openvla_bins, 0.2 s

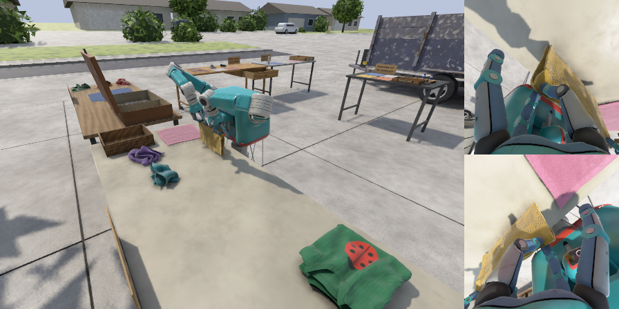R -198 -214 1386, 26 75 61, 78 -54 32, 1, tips 0 -7 124, 76 0 122, 0 8 124, -76 0 122. L -63 -120 1218, 26 74 62, -78 54 -31, 2, tips 0 5 123, 76 0 122, 0 -10 123, -77 0 122. Base. Camera 640, -1 -87 -49

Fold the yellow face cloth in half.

128 128 128 128 128 128 0 128 128 128 128 128 128 128 128 128 128 128 128 128 128 128 128 128 128 0 128 128 128 128 128 128 128 128 128 128 128 128 128 128 128
